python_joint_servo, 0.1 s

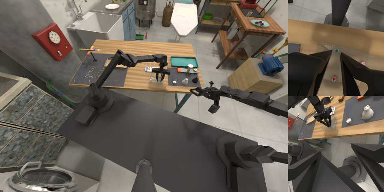R joints 46 -12 133 53 19 150, 301 -147 181, 31 69 -65, 60 -67 -43, 66. L joints 39 50 56 15 87 46, 424 106 34, -33 -6 -94, -16 99 -1, 19. Camera -144 25 691, 48 19 -85, 37 -93 0
right.servo_j([0.797, -0.210, 2.314, 0.931, 0.333, 2.611])
right.gripper.move(0.066)
left.servo_j([0.683, 0.868, 0.983, 0.262, 1.517, 0.797])
left.gripper.move(0.019)

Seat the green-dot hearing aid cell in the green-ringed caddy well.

left.servo_j([0.683, 0.868, 0.991, 0.262, 1.509, 0.796])
